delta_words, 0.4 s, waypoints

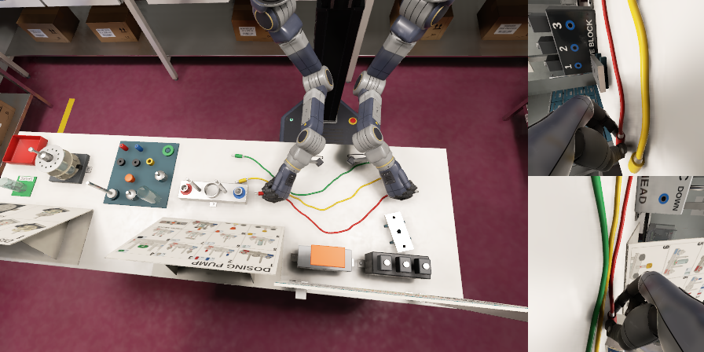R -94 939 269, -80 61 -2, 2 0 -100, 2, tips 15 35 123, 16 61 124, 7 43 71, -10 40 63, -21 39 58. L 372 938 262, 79 61 -5, 6 0 100, 1, tips 15 -36 124, 16 -60 125, 7 -45 63, -10 -43 56, -22 -41 51. Base. Camera 1810, -10 94 33, 99 10 0

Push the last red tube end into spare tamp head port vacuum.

R down 1 tipaway 0 close 2t501505498i501492498m500500495r500500495l500500497 L right 0 tipaway 0 close 1t501488496i502512496m500500500r500501500l500500500 B500500500
